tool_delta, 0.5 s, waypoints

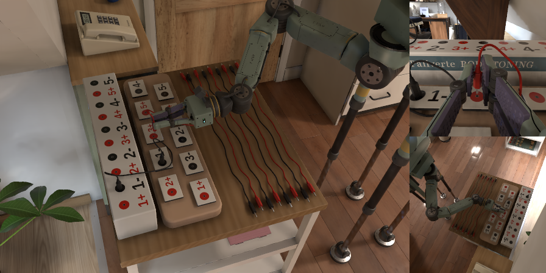R -98 825 780, -94 9 -32, -33 -1 95, 11. Base. Camera 920, 3 75 66, 100 -4 0

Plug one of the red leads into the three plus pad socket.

R490499504500501498489 B500500500
